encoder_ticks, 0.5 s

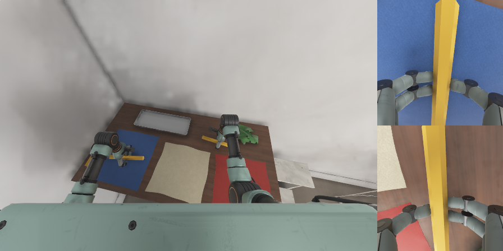R joints 13 -7 87 -4 -98 21, 503 -180 838, 1 4 -100, 94 -35 0, 20, tips 0 -21 129, 12 17 130, -12 17 130. L joints -5 25 101 25 -94 3, 406 369 826, 0 0 -100, -100 3 0, 21, tips 0 21 130, 12 -17 130, -12 -17 131. Torso joints 807. Base. Head 0 55. Camera 143 9 1558, 56 0 -83, 0 -100 1
2193,1971,3035,1998,934,2287,20,0,-21,129,12,17,130,-12,17,130,1993,2338,3194,2333,976,2078,21,0,21,130,12,-17,130,-12,-17,131,807,0,0,2048,2049,2673

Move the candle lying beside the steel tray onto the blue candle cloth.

2193,1971,3035,1999,933,2287,6,0,-19,128,12,14,130,-12,14,129,1943,2408,3217,2401,1011,2009,6,0,18,128,12,-14,130,-12,-14,130,808,0,0,2048,2049,2673
